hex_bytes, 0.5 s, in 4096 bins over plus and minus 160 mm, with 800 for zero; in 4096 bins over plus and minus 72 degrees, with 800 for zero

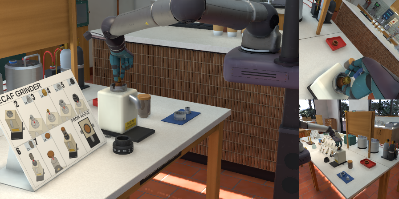R -117 453 1726, 0 100 0, 22 0 97, 29, tips 15 25 124, 24 69 125, 6 69 126, -10 41 65, -21 40 58. Base. Camera 675, 0 30 95, 100 -1 0

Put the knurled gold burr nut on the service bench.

7FA8058057FE80BE5EB1B8008008008008008008008008008007F28067FB7F4808800800800
